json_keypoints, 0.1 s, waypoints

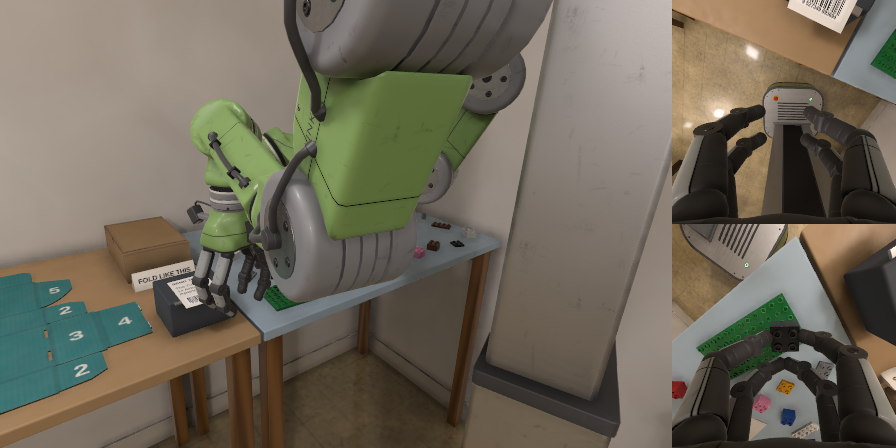R 418 -151 83, 0 0 -100, 79 61 0, 25, tips 18 -19 146, 18 22 146, -18 5 146, -18 -5 146. L 309 73 144, 0 0 -100, 0 -100 0, 42, tips 18 29 147, 18 -29 147, -18 -29 147, -18 29 146. Base. Camera -109 461 467, 49 -80 -34, -84 -53 3
{"right": {"points": [418.7, -150.9, 202.9, 400.5, -164.7, 83.0, 436.1, -137.4, 82.8], "thumb": [18.4, -18.9, 145.8], "index": [18.4, 21.9, 145.8], "middle": [-18.4, 4.6, 145.5], "ring": [-18.4, -4.7, 145.5]}, "left": {"points": [309.0, 73.1, 263.6, 308.8, 42.2, 143.6, 308.8, 104.0, 143.6], "thumb": [18.4, 29.1, 146.6], "index": [18.4, -28.7, 146.5], "middle": [-18.4, -28.7, 146.5], "ring": [-18.4, 28.7, 146.5]}, "base": [0.0, 0.0, 0.000]}

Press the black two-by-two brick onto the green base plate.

{"right": {"points": [401.0, -174.5, 195.8, 390.3, -185.7, 75.9, 410.6, -163.4, 75.8], "thumb": [18.4, 8.3, 132.1], "index": [18.4, -18.0, 123.8], "middle": [-18.4, -31.8, 118.6], "ring": [-18.4, 31.8, 118.6]}, "left": {"points": [308.5, 72.6, 263.7, 308.4, 41.9, 143.7, 308.4, 103.3, 143.7], "thumb": [18.4, 29.0, 146.6], "index": [18.4, -28.5, 146.5], "middle": [-18.4, -28.5, 146.5], "ring": [-18.4, 28.5, 146.5]}, "base": [0.3, 0.1, 0.000]}
